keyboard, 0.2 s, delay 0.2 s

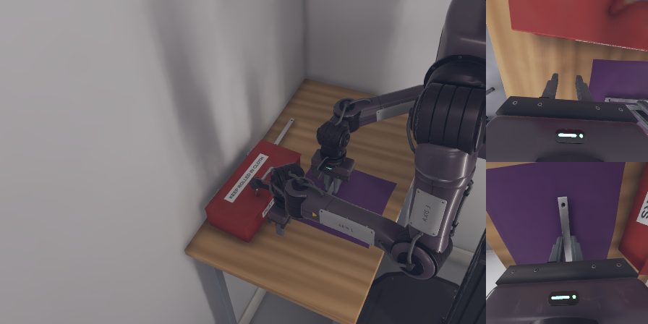R 137 1090 896, 0 100 1, -86 0 50, 14. L -10 1081 766, -9 99 5, 50 0 86, 34. Base. Camera 1130, -8 73 68, 99 11 0

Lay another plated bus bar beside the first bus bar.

R> f6 x14
